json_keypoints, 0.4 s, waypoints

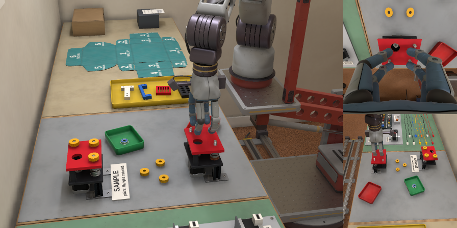R 614 496 945, 0 -1 -100, 3 -100 1, 29, tips 18 -22 146, 18 23 147, -18 23 147, -18 -22 146. Camera 839 1392 1502, -14 -86 -50, -99 16 0
{"arm": {"points": [614.6, 496.7, 1064.6, 613.7, 520.3, 944.4, 615.1, 471.4, 944.8], "thumb": [18.5, -22.3, 146.4], "index": [18.4, 22.5, 146.6], "middle": [-18.4, 22.8, 146.8], "ring": [-18.4, -22.3, 146.1]}}

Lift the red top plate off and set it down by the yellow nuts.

{"arm": {"points": [611.7, 496.8, 1062.9, 611.1, 520.2, 942.7, 611.3, 471.5, 943.1], "thumb": [18.5, -22.2, 146.4], "index": [18.4, 22.8, 146.6], "middle": [-18.4, 22.8, 147.0], "ring": [-18.4, -21.8, 146.2]}}
